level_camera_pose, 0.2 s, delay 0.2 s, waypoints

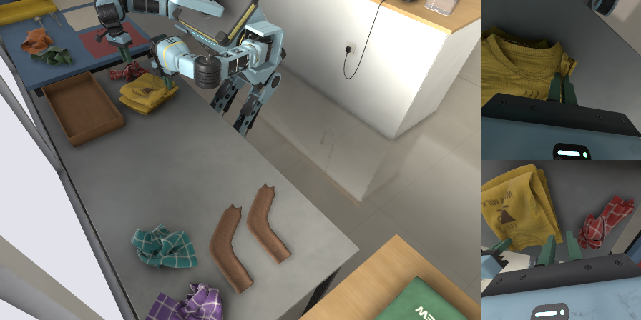R -520 803 1294, 12 99 -7, -83 14 54, 22. L -330 884 1202, 0 100 0, 82 0 -57, 4. Base. Camera 954, 0 76 65, 100 0 0
R370701573512599493417514554022 L418721550500600500582500443004 B500500500

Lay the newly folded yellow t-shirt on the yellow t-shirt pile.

L417721551500600500583500445005
